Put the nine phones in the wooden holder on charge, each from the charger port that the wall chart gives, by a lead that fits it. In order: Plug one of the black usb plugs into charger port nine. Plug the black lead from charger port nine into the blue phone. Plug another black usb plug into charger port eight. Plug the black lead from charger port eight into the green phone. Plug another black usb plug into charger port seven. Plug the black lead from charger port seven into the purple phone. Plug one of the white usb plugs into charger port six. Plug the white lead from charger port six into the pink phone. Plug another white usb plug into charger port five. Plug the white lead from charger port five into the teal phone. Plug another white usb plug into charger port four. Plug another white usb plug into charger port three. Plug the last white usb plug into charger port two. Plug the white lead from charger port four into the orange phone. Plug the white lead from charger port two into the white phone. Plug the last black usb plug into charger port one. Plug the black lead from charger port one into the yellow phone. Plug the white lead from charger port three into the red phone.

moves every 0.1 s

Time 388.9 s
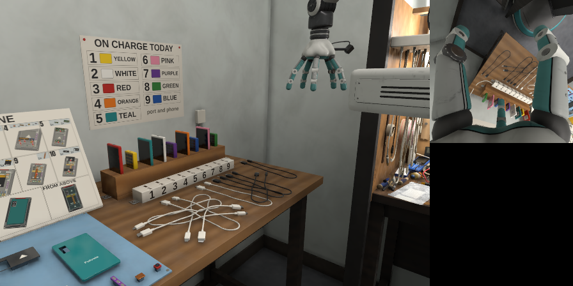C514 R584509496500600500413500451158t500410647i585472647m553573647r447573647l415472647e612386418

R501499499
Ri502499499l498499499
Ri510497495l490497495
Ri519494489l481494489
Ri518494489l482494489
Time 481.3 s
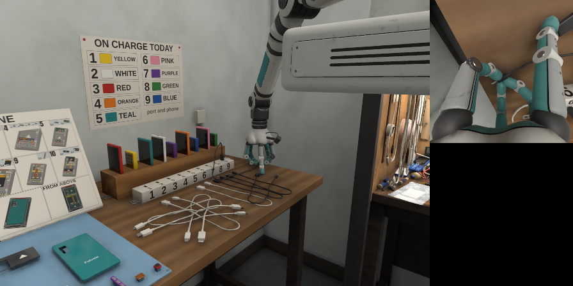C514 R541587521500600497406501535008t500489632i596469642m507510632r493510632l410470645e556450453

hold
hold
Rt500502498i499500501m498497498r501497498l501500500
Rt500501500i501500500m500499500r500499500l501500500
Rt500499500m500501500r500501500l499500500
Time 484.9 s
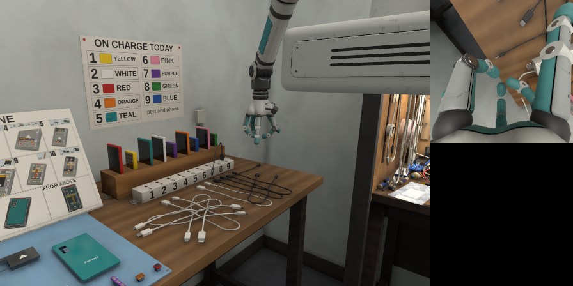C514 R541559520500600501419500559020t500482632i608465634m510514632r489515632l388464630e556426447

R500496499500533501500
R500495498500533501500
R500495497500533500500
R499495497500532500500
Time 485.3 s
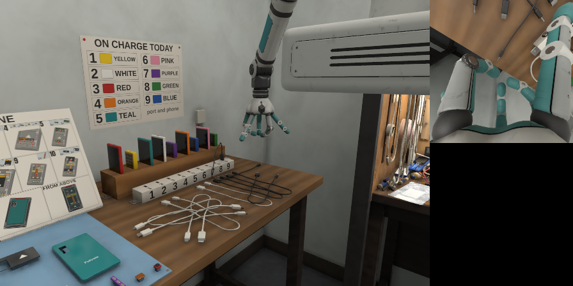C514 R541558520500600500451500587020t500482632i608465634m510514632r489515632l388464630e557424447

R498496497501532500500
R499496497501533500500
R499497497500533501500
R499497496500533501500
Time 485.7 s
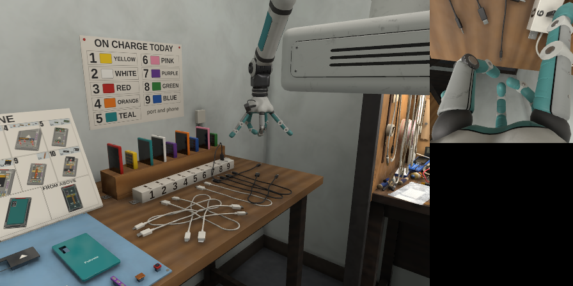C514 R540556519500600501504499600020t500482632i608465634m510514632r489515632l388464630e556423446

R498498496500532500500
R498498496500532500500
R498498496500533500500
R498499496500533500500
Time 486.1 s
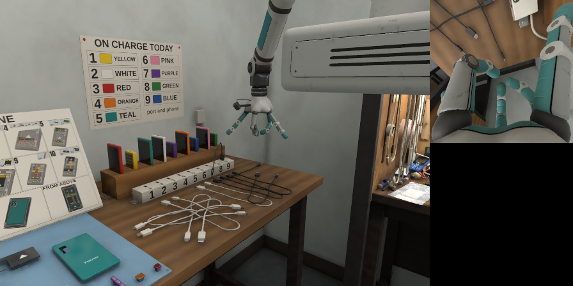C514 R539556518500600501550499586020t500482632i608465634m510514632r489515632l388464630e556422446

R498500496500532501500
R498500496500532501500
R499500496500533500500
R499501496499533500500
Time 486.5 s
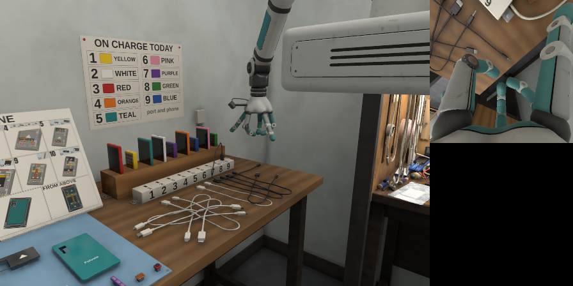C514 R539556516500600501585500553020t500482632i608465634m510514632r489515632l388464630e555422445

R499502496499532500500
R499502497500532500500
R499502497500533500500
R499502497500533500500
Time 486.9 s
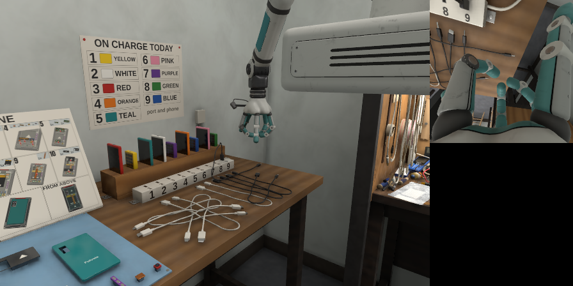C514 R538558515500600500600500507020t500482632i608465634m510514632r489515632l388464630e555422446

R499502498500532500500
R500502498500532500500
R500502498500533500500
R500503498500533500500
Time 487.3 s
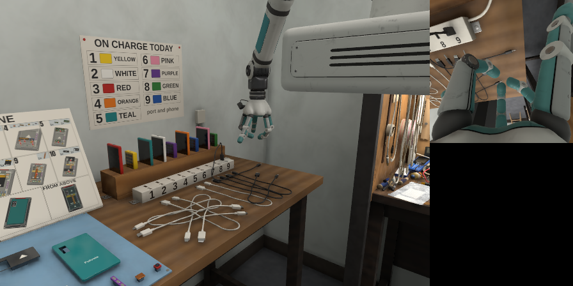C514 R538559515500600499594500465020t500482632i608465634m510514632r489515632l388464630e554423446

R500505499500530500500
R500515499501520500500
R500524499501509500500
R500518499
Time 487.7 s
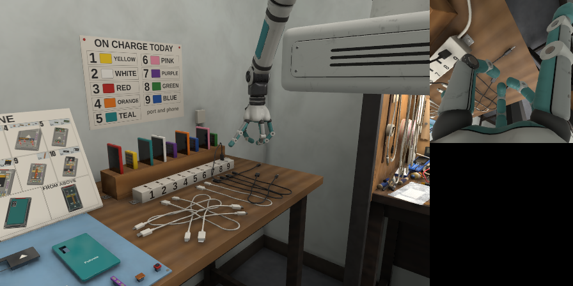C514 R537565515500600500575500433020t500482632i608465634m510514632r489515632l388464630e554428448

hold
hold
R501499498
hold
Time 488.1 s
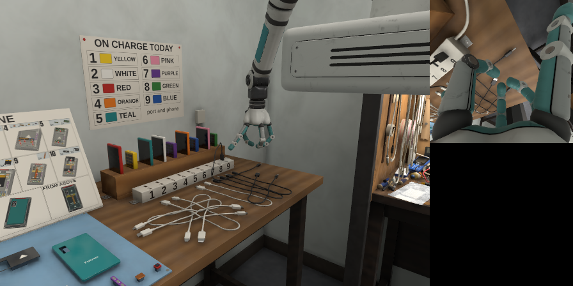C514 R537567515500600500575500433020t500482632i608465634m510514632r489515632l388464630e554429448

hold
hold
R500510499500502500500
R499521498500505500500
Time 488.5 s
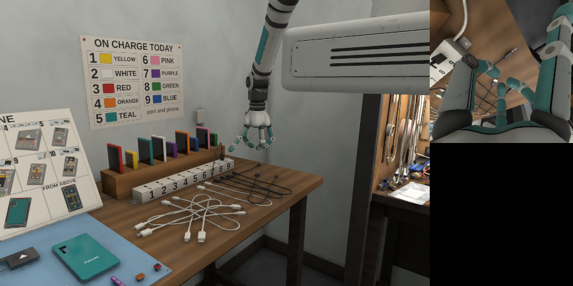C514 R538570515500600500573500432020t500482632i608465634m510514632r489515632l388464630e554430449

R499526498500506500500
R500524499500506500500
R500524499
R500524499501501500500
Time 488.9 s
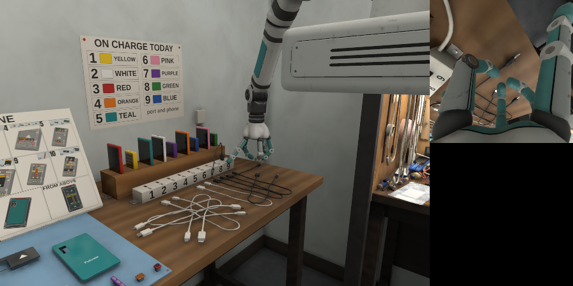C514 R537581515500600499569500427020t500482632i608465634m510514632r489515632l388464630e553439451

R500521499
R501516499
R501511499
R500507499
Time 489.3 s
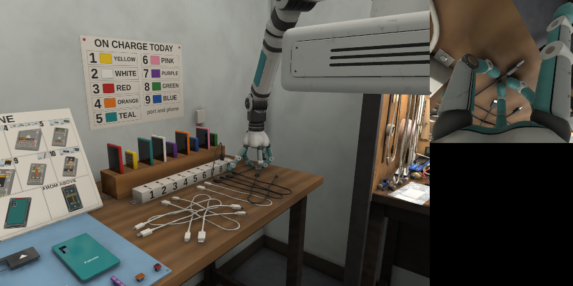C514 R537588514500600500569500427020t500482632i608465634m510514632r489515632l388464630e553446452

R500503499l499499499
Rl498499498
Rt500500501r500500501
Rm500501501l499500499
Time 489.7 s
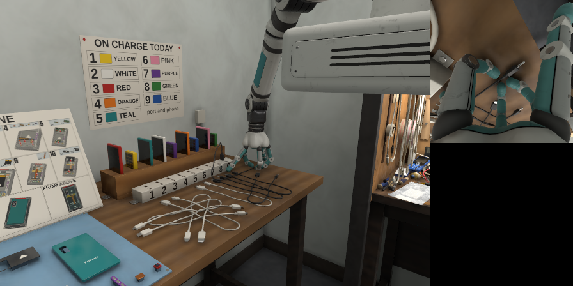C514 R537589515500600500569500427020t500482632i608465634m510514632r489515632l387463629e553446452

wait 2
Rt500499501i504499496m501501501
hold
Rt500503501i505499495m498498501r502497501
Rt500505500m497496500r503496500
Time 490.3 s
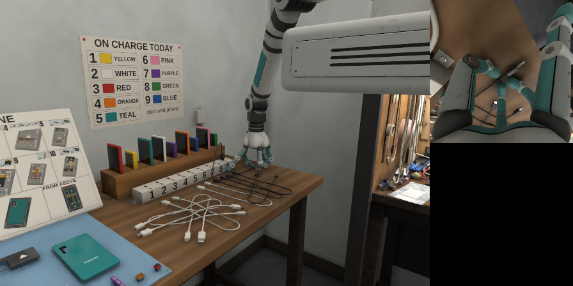C514 R537588515500600500569500427019t500483632i608465634m510514632r490514632l387463629e553446452

hold
Rt500505500m497496500r503496500
Rt500504500m498496500r502496500
Rt500504501m498496501r502497501
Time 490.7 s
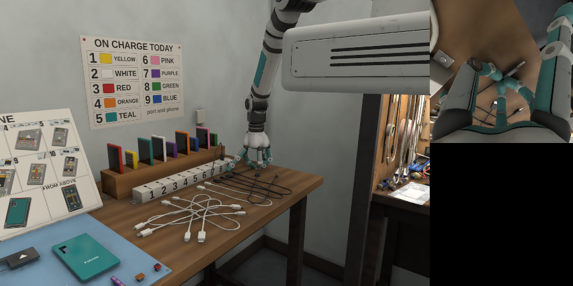C514 R537589515500600500569500427007t500489632i608465633m507510632r493509632l387463629e553446452

Rt500504500m497496500r503496500
Rt500504500
Rt500505500m499500500r504496501
Rt500501500r505495502
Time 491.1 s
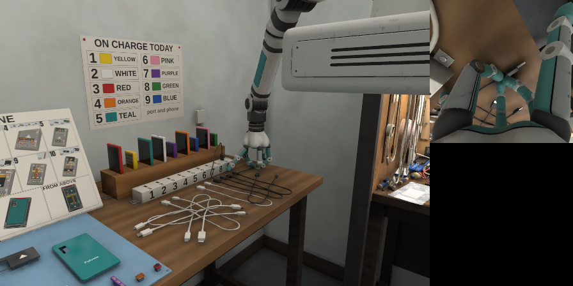C514 R537588515500600500569500427003t500492633i608465633m506508633r493507634l387463629e553446452

Rt500504497i504498496m497497497r503497497l501500501
Rt500510491i502499499m493490492r507492492l504502504
Rt500514487i499500501m491488489r508491488l506502505
Rt500511491i497501503m493490492r507492492l506502505
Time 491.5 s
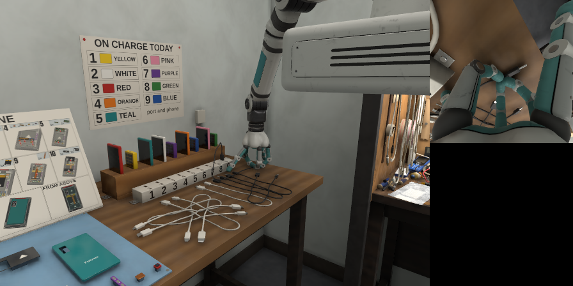C514 R537588515500600500569500427000t500493633i609464633m505507632r494506633l389464631e552446452

Rt500508494i496501504m495494495r506495494l506502505
Rt500506496i498501502m496496497r504497496l506502505
Rt500504497m497497498r503498497l505502504
Ri502499498l503501502
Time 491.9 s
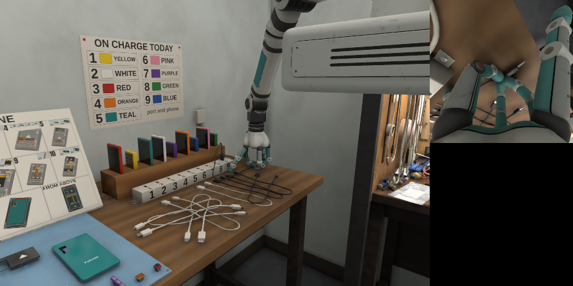C514 R537588515500600500569500427000t500493633i606466636m506507633r494506633l393465634e553446452

Rl502501501
hold
hold
Ri503499497l501500501
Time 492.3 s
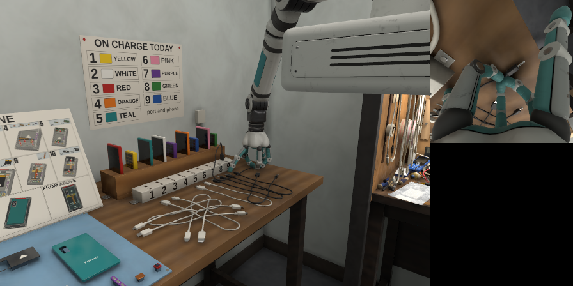C514 R537588515499600500568500427001t500493633i605465636m506507633r494507633l393465634e553446452

hold
R501495499
R501488499
R500477499i505499496
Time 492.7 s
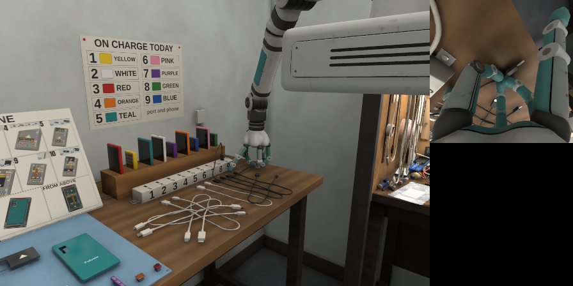C514 R537586515500600500569500427001t500492633i604466637m505507633r494507633l394465635e553444452

R500469498i504499496
R500465499i504499497l501501501
R501466499i502499498l502501502
R501477499
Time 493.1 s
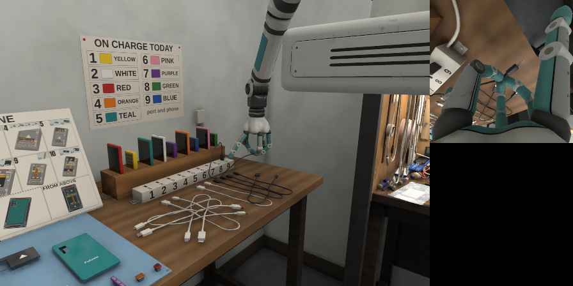C514 R537575514500600500569500427001t500492633i606466636m505507633r494507633l395466635e553433449

Ri501500499l502501502
Ri499501501l501500501
Ri497501502l500500499
R500499499l498499498
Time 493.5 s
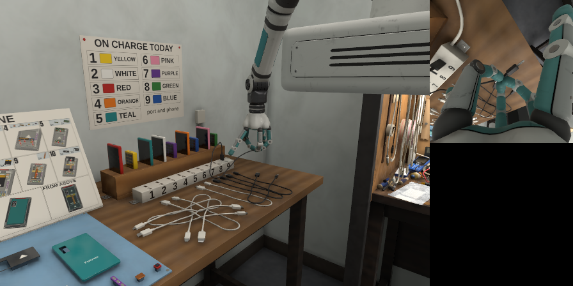C514 R537571515500600500569500427001t500492633i606466635m505507633r494507633l396466637e553431449

Ri500500499r504495500
Ri487504508r495508507l514505508
Rr495509507l514505509
Ri487504508r494510507l514505508
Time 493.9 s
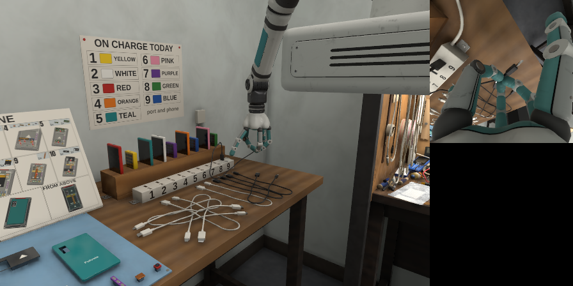C514 R537571515500600500569500427003t500493633i597468641m505506633r492511638l404469642e553431449

Ri492503504r495507505l515505507
Ri495502502r496505504l515505506
Ri496501501r497504504l515505506
Ri496501501r498503503l515505505
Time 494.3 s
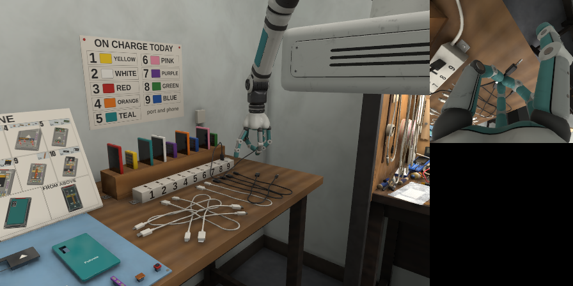C514 R537571515500600500569500427009t500493633i588471645m505507633r486518644l420474649e553431449

Ri495501501r498503503l516505504
Ri495502501l516505503
Ri495502501l516505502
Ri496502501l516505501
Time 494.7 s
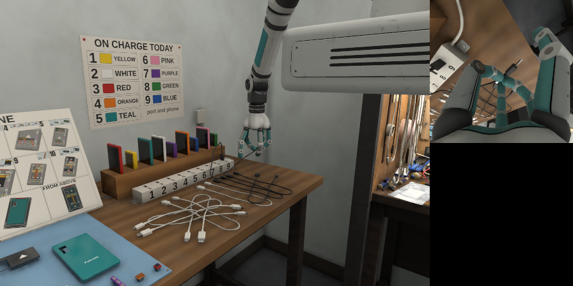C514 R537571515500600500569500427012t500493633i582473646m505507633r484521646l438480653e553431449

Rl515505501
Rr504495500l513504500
Ri499500500l512504500
Rr504495500l512504500
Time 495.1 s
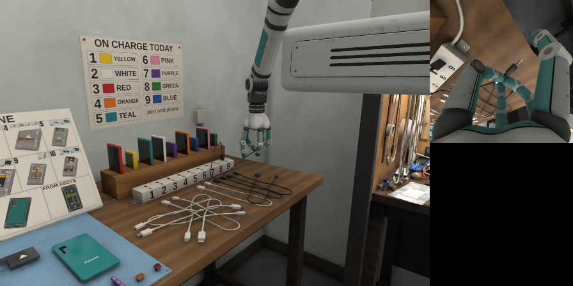C514 R537571515500600500569500427010t500494633i580474647m505507633r486520647l453485654e553431449

Rr504495500l511503500
Rr504495500l511503499
Rr504495500l511504499
Rr504495500l511504498
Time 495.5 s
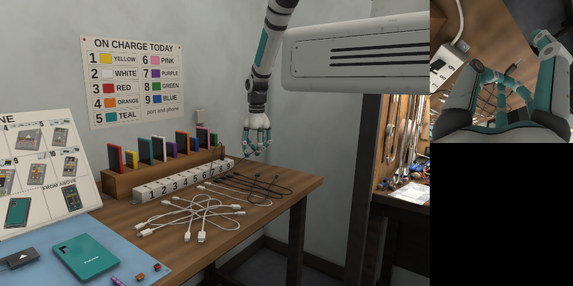C514 R537571515500600500569500427004t500495632i580474647m505507633r491513647l467489653e553431449

Rr503495500l511504498
Rl511503497
Rl511503497
Rl510503497
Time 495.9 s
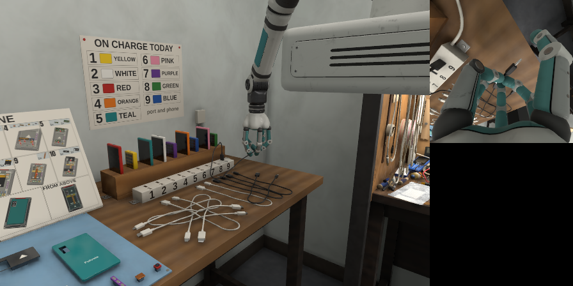C514 R537571515500600500569500427000t500495632i580474647m505507633r493509647l480493651e553431449

Rl510503497
Rl510503497
hold
hold
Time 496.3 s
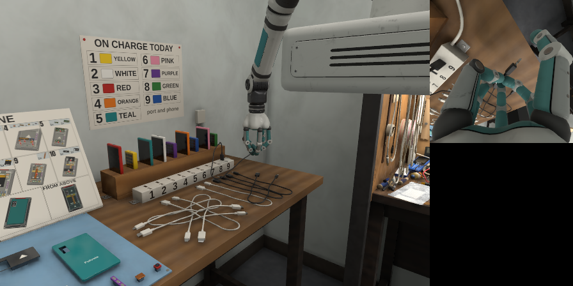C514 R537571515500600500569500427000t500495632i580474647m505507633r494509647l489496648e553431449

hold
Rt500503501i496501500m505506506
Rt500505503i485505503m507509506
Rt500504504i485505503m507510507
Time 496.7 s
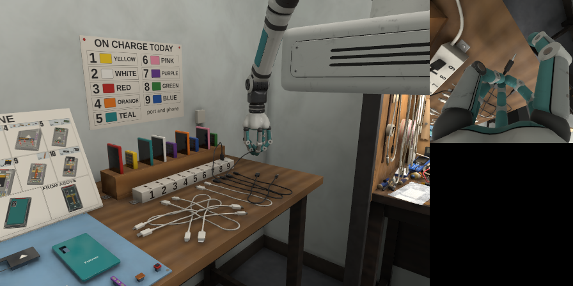C514 R537571515500600500569500427003t500498634i572477648m509512638r494509647l491496648e553431449

Rt500500506i491503503m501502504
Rt500495507i492503503m496495500
Rt500492508i492502503m496495500
Rt500489510i490503502m496495500
